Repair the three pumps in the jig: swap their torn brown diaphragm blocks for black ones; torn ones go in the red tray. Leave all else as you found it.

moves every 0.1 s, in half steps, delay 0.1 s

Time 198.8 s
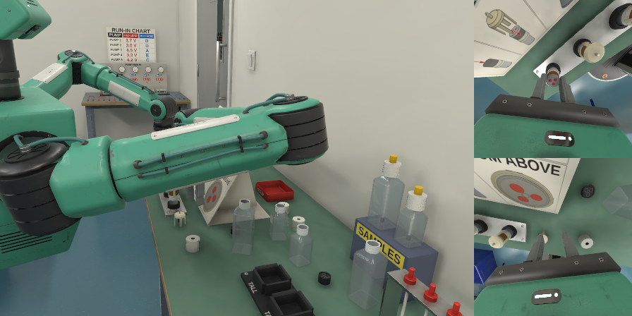C518 R475604472502600505566502425038e523534394 L442608539500600500448500415027e358526571

R544494485503466496500
R545496487503468496500
R547496486503468496500
R546498484503466496500
R546500484504466498500
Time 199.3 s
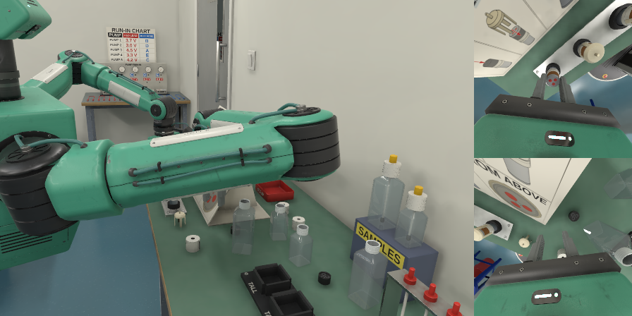C518 R487603469503600509586502449038e525536382 L442608539500600500448500415027e358526571

R545504487504466498500
R545510487505466496500e501510466
R539516488505468496500
R529522490503470496500
R519528493502474499500
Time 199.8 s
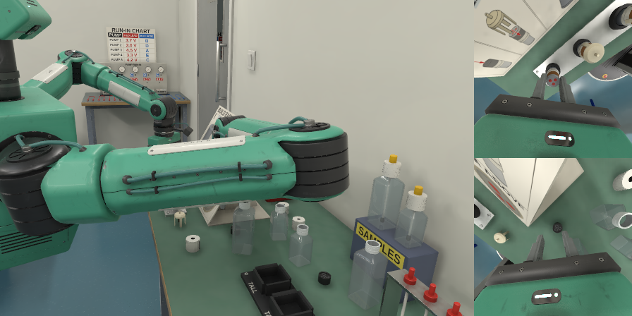C518 R499606466502599513598500479038e525540371 L442608539500600500448500415027e358526571

R507534497502484499500
R501536497
R497526499
R497512499
R499502498
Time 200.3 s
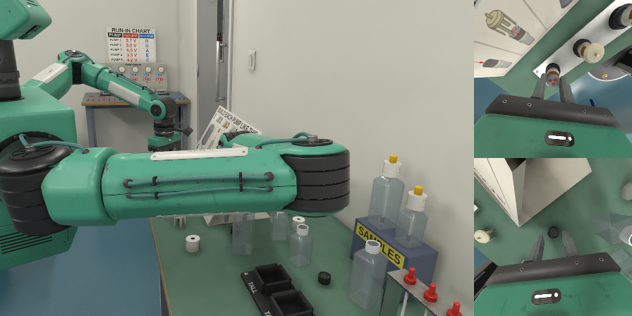C518 R501614466502599514599500489038e526545369 L442608539500600500448500415027e358526571

R499500498
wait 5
R498496501 L497500499
hold
hold
hold
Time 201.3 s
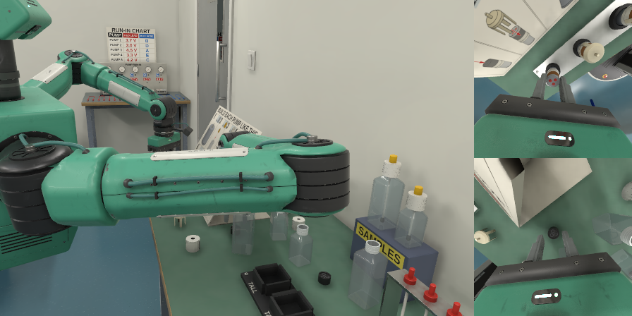C518 R501614466502599514599500489038e526545370 L442608539500600500448500415027e358526571

R499510498
R497522499
R497528499
R500524500
R500516500
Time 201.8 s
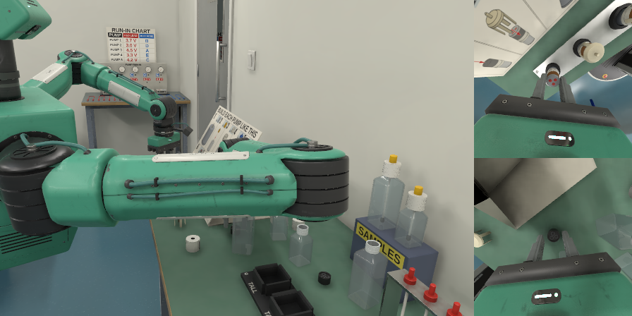C518 R501619466502599514599500489038e526547370 L442608539500600500448500415027e358526571

R499506498
R499502498
hold
hold
R497498499500500500486
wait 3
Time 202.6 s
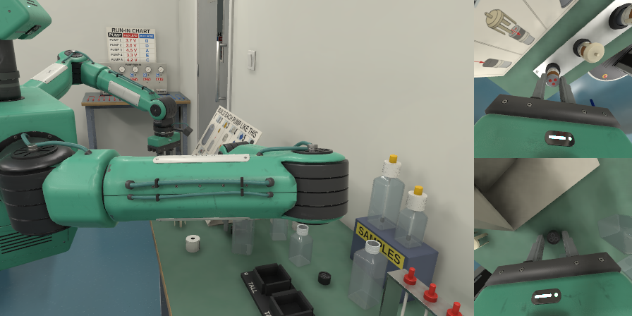C518 R501621466502599514599500489038e526549371 L442608539500600500448500415027e358526571

hold
hold
hold
hold
R499486498 L497484499
R497470499 L497468504500498500500
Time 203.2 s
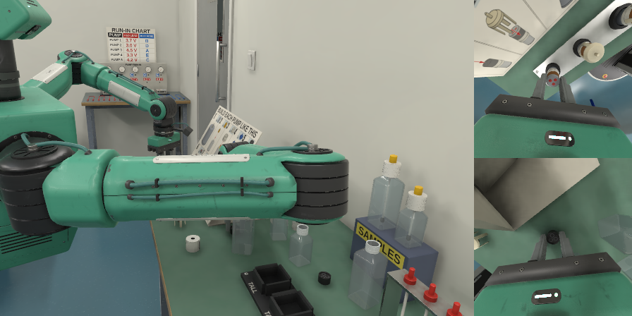C518 R501621466501599514599500489027e526549371 L442608539500600500448500415027e358526571

R482444500e497468504 L493460517500492500500
R460426500500502500500e496458511 L483462535500484500500
R431428500e495458522 L475470559500478500500
R407446501500502500500 L468484576500476500500
R396466501500502500500 L467496578500476500500e456514501
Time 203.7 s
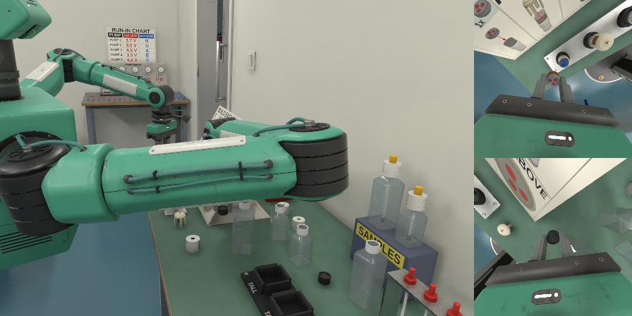C518 R490605466502599514599500488027e526540372 L438599549500600500459500409027e350525570

R390476502500502500500 L470500575501476502500e462510500
R389484500500502500500 L477500558503482501500
R391490500500502500500 L484500536502488499500
R391492500501502502500 L492498515e495514503
R395492500501502502500 L496498502500498500500
